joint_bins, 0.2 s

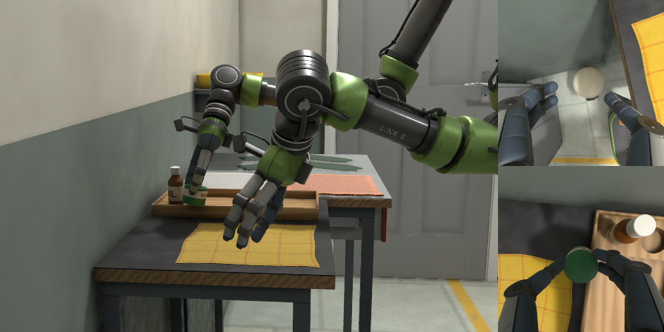R joints -5 20 82 43 -90 77, 640 -85 882, 33 10 -94, 26 -97 -1, 42, tips 0 -31 144, 12 25 146, -12 30 147. L joints 21 -9 121 33 -108 58, 454 300 899, 42 16 -89, -20 -94 -26, 68, tips 0 43 145, 12 -42 146, -12 -42 146. Torso joints 658. Base. Camera 316 1102 1154, 16 -97 -19, -99 -17 -1

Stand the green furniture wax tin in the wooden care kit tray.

146 128 127 131 116 115 55 128 128 128 128 128 128 128 128 128 128 128 128 128 128 128 138 128 128 128 128 128 128 128 128 128 128 128 128 128
